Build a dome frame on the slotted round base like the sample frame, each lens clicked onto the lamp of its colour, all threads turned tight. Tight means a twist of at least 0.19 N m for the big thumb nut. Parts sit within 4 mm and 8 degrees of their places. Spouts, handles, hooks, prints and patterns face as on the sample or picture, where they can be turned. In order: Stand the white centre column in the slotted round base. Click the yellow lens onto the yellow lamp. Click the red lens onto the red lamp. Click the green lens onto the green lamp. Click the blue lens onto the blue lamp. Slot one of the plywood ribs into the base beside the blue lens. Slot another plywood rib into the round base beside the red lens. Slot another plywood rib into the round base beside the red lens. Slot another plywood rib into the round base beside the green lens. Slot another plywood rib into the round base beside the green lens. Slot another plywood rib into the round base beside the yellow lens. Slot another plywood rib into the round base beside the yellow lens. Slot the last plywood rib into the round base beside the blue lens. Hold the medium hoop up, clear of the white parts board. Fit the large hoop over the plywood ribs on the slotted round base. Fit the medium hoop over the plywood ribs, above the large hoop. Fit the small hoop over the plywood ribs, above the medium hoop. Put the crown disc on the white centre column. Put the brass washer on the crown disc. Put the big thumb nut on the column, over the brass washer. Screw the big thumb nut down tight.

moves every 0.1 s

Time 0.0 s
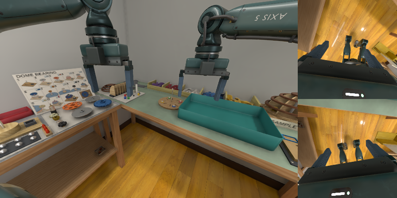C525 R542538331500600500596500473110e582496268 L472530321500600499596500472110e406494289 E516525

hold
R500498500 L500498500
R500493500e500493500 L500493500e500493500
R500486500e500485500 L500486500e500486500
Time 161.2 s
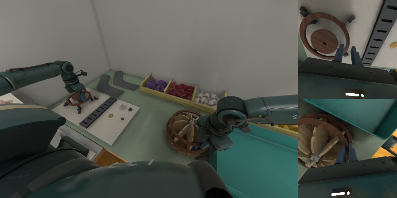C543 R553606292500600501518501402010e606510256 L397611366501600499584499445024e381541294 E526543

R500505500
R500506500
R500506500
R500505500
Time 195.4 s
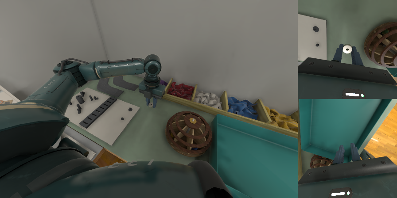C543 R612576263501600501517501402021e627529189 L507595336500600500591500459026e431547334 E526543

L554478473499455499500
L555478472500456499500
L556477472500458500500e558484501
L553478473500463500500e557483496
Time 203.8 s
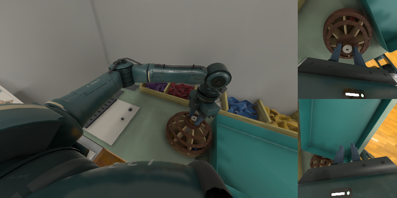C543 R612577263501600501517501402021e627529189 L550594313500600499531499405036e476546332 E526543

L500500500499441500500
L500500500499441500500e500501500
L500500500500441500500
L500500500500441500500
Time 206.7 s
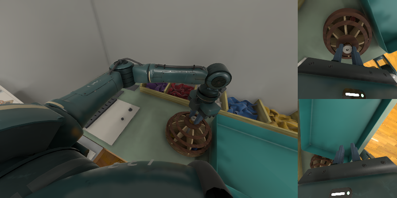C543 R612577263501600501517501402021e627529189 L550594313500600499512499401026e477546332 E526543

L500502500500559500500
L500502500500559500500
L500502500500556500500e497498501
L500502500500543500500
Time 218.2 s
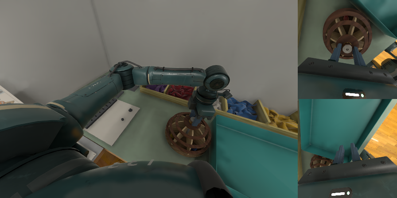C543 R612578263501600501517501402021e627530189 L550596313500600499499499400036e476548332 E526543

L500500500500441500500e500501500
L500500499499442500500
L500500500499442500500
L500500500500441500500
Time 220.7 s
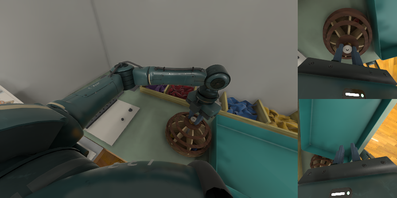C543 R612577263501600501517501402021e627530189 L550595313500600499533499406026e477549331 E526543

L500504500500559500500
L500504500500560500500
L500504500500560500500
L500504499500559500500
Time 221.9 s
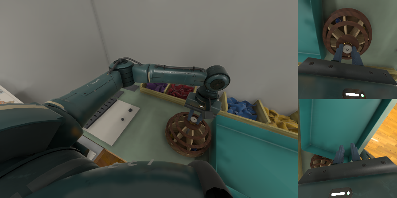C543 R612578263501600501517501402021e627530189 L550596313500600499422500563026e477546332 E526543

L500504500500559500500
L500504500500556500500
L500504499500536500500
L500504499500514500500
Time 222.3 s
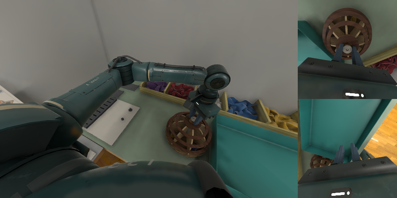C543 R612577263501600501517501402021e627529189 L550595313500600499475501597026e476543332 E526543

hold
hold
L500500500
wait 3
L500500500500500500510
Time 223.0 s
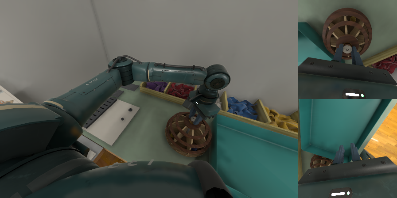C543 R612577263501600501517501402021e627529189 L550595313500600499476501597026e476543332 E526543

hold
hold
hold
L500500500500498500500
L500500500500481500500
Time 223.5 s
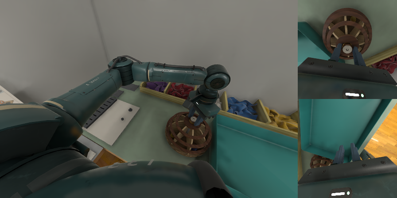C543 R612577263501600501517501402021e627529189 L550595313500600499475501597036e476543332 E526543

L500500500499458500500
L500500500499445500500
L500500500500442500500e500500500
L500500500500441500500
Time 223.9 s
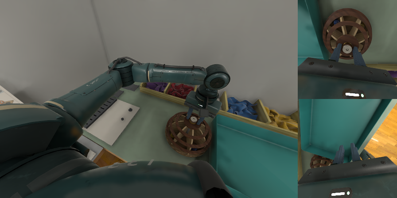C543 R612577263501600501517501402021e627529189 L550595313500600499417501556036e476544332 E526543

L500500500500441500500
L500501500500441500500
L500500500500442500500e500499500
L500500500500442500500
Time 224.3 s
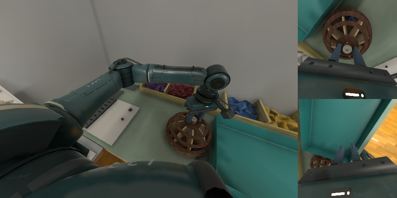C543 R612577263501600501517501402021e627529189 L550595313500600499403500474036e476545332 E526543

L500500500499441500500
L500501500499441500500
L500500501500441500500e500501500
L500500500500442500500
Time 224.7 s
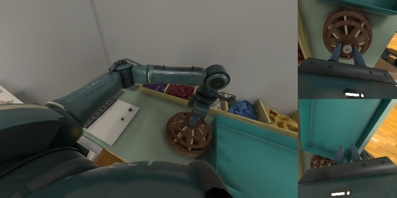C543 R612577263501600501517501402021e627529189 L550595313500600499458499409036e476546332 E526543

L500500499500442500500
L500500500499441500500
L500500500499441500500e499502500
L500500500500442500500
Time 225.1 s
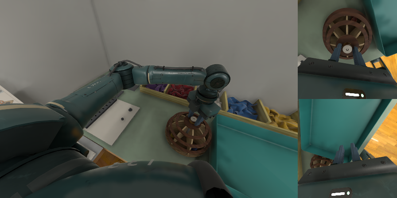C543 R612577263501600501517501402021e627529189 L550595313500600499541499409036e476547332 E526543

L500500500500442500500
L500500500500441500500
L500500500500441500500e499502500
L500500500499442500500
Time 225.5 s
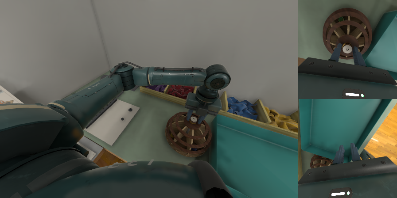C543 R612577263501600501517501402021e627529189 L550595313500600499596500472036e477549331 E526543

L500500500499441500500
L500501500500441500500e501504499
L500500500500443500464
L500500500500461500500
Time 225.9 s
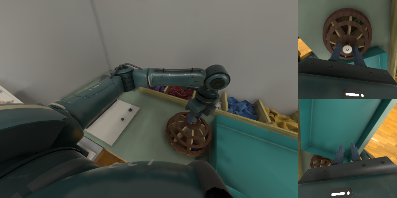C543 R612577263501600501517501402021e627529189 L550595313500600499584500554036e477551331 E526543

L500500500500484500500
L500500500
L500500500500500500500
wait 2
L500502500500524500500
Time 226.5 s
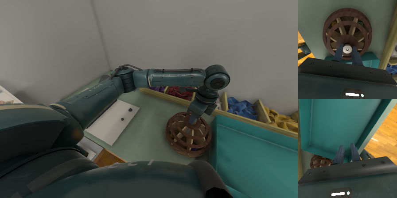C543 R612577263501600501517501402021e627529189 L550595313500600499575501566026e477551331 E526543

L500503500500548500500e500495501
L500504500500558500500
L500504500500557500500
L500504500500544500500
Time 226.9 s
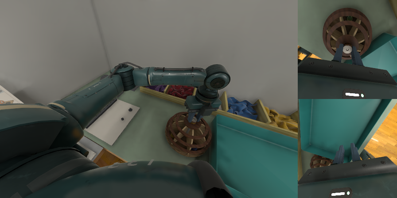C543 R612577263501600501517501402021e627529189 L550595313500600499600500497026e477549331 E526543

L500504500500529500500
L500504500500522500500
L500504500500520500500
L500500500500497500500
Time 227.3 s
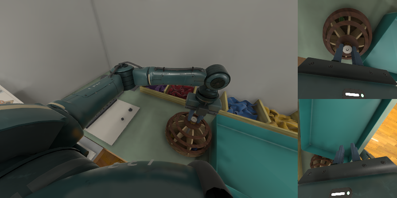C543 R612577263501600501517501402021e627529189 L550595313500600499592500461026e477549331 E526543

hold
L500500500500494500500
hold
hold
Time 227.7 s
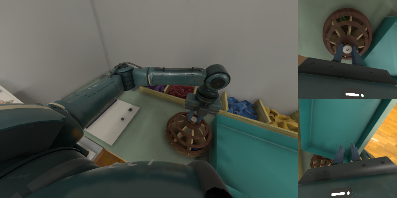C543 R612577263501600501517501402021e627529189 L550595313500600499595500470026e477549331 E526543

L500502500500508500500
L500504500500515500500
L500504500500512500500
hold
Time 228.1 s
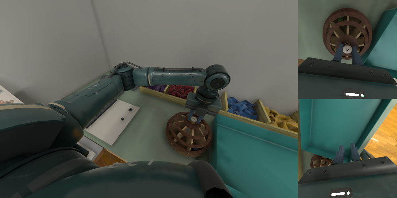C543 R612577263501600501517501402021e627529189 L550595313500600499591500458026e477549331 E526543

hold
L500504500500514500500
L500504500500524500500
L500504500500519500500
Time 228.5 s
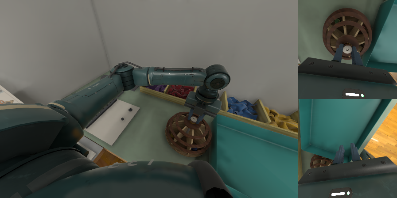C543 R612577263501600501517501402021e627529189 L550595313500600499580499440026e477549331 E526543

hold
hold
hold
L500504500500504500500
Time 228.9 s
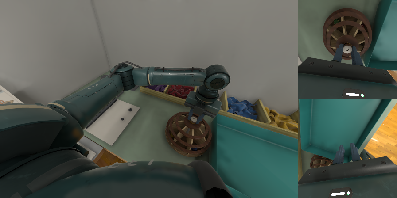C543 R612577263501600501517501402021e627529189 L550595313500600499578499438026e477549331 E526543

L500504500500507500500
hold
hold
L500500500500500500500
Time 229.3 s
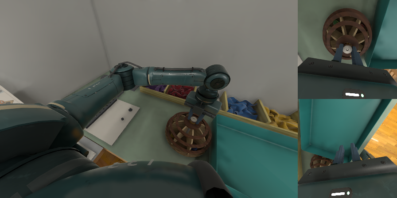C543 R612577263501600501517501402021e627529189 L550595313500600499576499435026e477549331 E526543

hold
hold
hold
L500500500500500500518
hold
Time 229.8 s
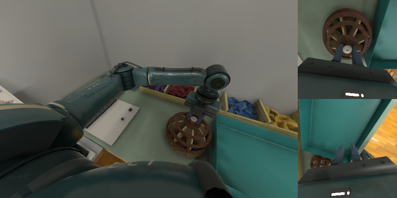C543 R612577263501600501517501402021e627529189 L550595313500600499576499435031e477549331 E526543

hold
hold
hold
L500495500500501500500
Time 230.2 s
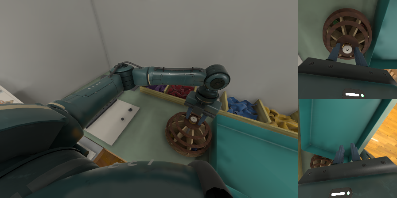C543 R612577263501600501517501402021e627529189 L550595313500600499576499434044e477549331 E526543

L500489500499502501500
L499478497
L497469493500500500500e502478501
Re500501501 L494459486e499466502
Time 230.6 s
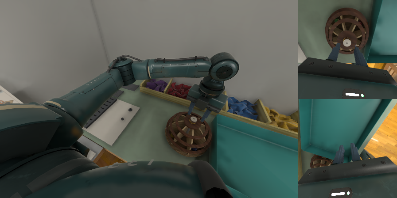C543 R612577263501600501517501402021e627529189 L549584311500600499575499433044e477543332 E526543

L491454481e497457500
L491460482e498462498
L493471487
L497484493
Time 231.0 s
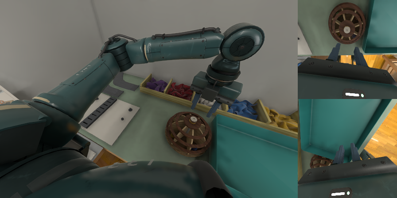C543 R612577263501600501517501402021e627530189 L546569305500600499575500434044e476529331 E526543

hold
hold
L500500500
hold
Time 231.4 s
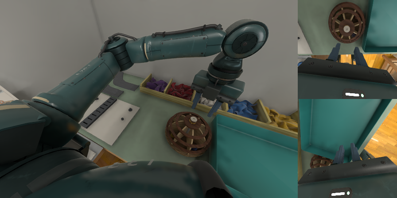C543 R612577263501600501517501402021e627530189 L546568305500600499575499434044e476528331 E526543

hold
hold
hold
hold
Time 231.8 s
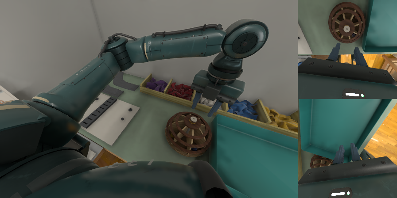C543 R612577263501600501517501402021e627530189 L546568305500600499575499434044e476528331 E526543

done
